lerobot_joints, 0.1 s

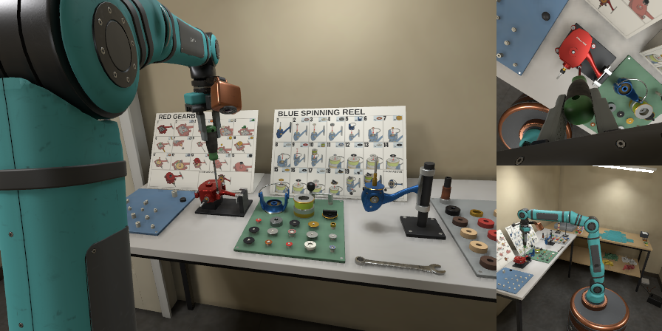R joints -13 9 84 0 86 140, 735 153 238, 0 0 -100, 80 -60 0, 31. Base. Camera -18 -216 430, 89 31 -33, 31 -95 -7
{"j1.pos": -12.8, "j2.pos": 9.0, "j3.pos": 84.3, "j4.pos": 0.0, "j5.pos": 86.5, "j6.pos": 139.6, "grip.pos": 28, "forward.pos": 0.0, "left.pos": 0.0, "turn_left.pos": 0.0}

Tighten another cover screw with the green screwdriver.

{"j1.pos": -12.7, "j2.pos": 9.1, "j3.pos": 84.0, "j4.pos": 0.0, "j5.pos": 86.8, "j6.pos": 117.6, "grip.pos": 0, "forward.pos": 0.0, "left.pos": 0.0, "turn_left.pos": 0.0}
